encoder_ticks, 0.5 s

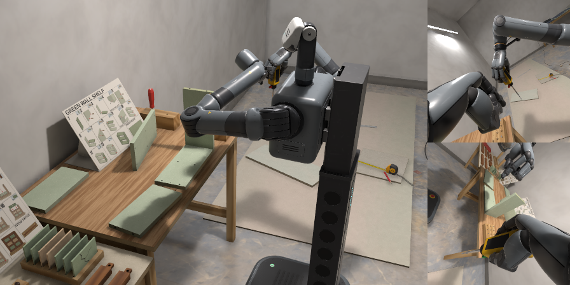R joints -34 51 71 128 108 -100 -56, 287 -506 292, 23 -15 -96, 56 83 0, 36, tips 17 23 123, 26 74 125, 6 79 124, -15 74 121. L joints 78 16 -60 121 55 -59 42, 294 -285 344, -2 -34 -94, -16 93 -33, 0, tips 23 -43 81, 23 -47 124, 6 -44 75, -13 -41 67. Torso joints 618. Base. Camera -273 1523 1092, 35 -80 -48, -92 -39 -1
1662,2630,2850,3500,3274,913,1416,36,17,23,123,26,74,125,6,79,124,-15,74,121,2934,2229,1364,3429,2674,1376,2525,0,23,-43,81,23,-47,124,6,-44,75,-13,-41,67,618,0,0,2048

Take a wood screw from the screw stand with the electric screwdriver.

1664,2634,2846,3500,3273,915,1419,22,26,77,91,23,35,109,7,59,119,-19,73,121,2932,2232,1366,3428,2678,1378,2521,0,23,-44,81,24,-47,123,6,-44,76,-13,-40,67,618,1,0,2052
